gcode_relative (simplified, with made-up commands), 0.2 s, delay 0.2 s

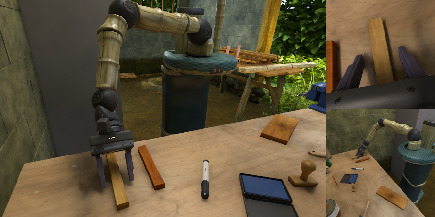R 565 -394 19, 66 11 -74, 18 -98 1, 60. Camera 961 -360 386, -90 19 -39, 20 98 1

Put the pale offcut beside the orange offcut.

G91 G1 X0.3 Y0.4 Z-0.4
